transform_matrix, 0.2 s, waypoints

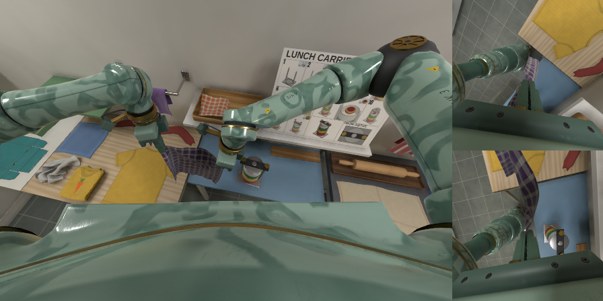R 290 14 441, 3 22 -98, 98 -18 -1, 2. L 319 204 489, -17 -1 -98, 96 21 -17, 2. Base. Camera 77 0 908, 48 0 -88, -1 -100 0
right matrix: 0.177 0.984 0.029 0.290 0.959 -0.179 0.219 0.014 0.220 -0.010 -0.975 0.441; gripper: 0.002
left matrix: -0.205 0.963 -0.173 0.319 0.979 0.206 -0.011 0.204 0.025 -0.171 -0.985 0.489; gripper: 0.002
base: 0.000 0.000 0.000

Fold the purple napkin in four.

right matrix: 0.187 0.982 0.022 0.285 0.971 -0.188 0.150 0.013 0.151 -0.007 -0.988 0.447; gripper: 0.001
left matrix: -0.075 0.991 -0.115 0.318 0.997 0.074 -0.019 0.206 -0.010 -0.116 -0.993 0.480; gripper: 0.000
